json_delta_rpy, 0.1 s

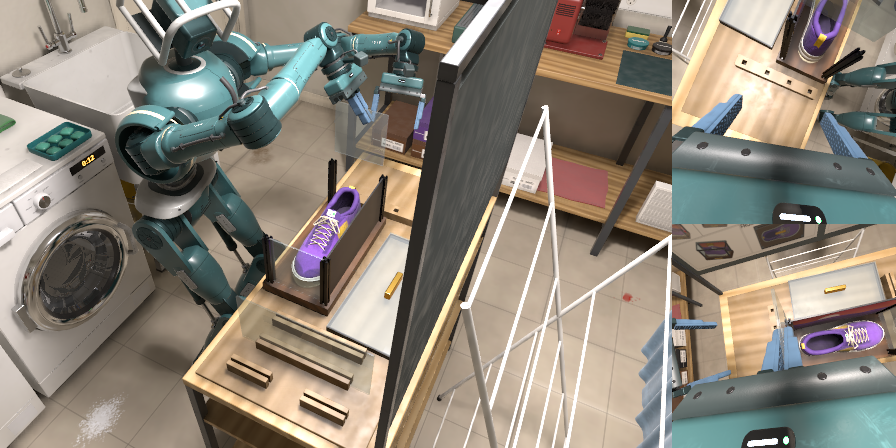R 490 13 348, 59 -11 -80, -19 -98 0, 3. L 539 177 250, -1 -50 -86, -100 0 1, 110. Base. Camera 705 -1061 1028, -18 70 -69, 96 27 2

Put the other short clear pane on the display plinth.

{"right": {"position": {"x": 0.5, "y": 0.1, "z": -2.5}, "grip": 0.00}}
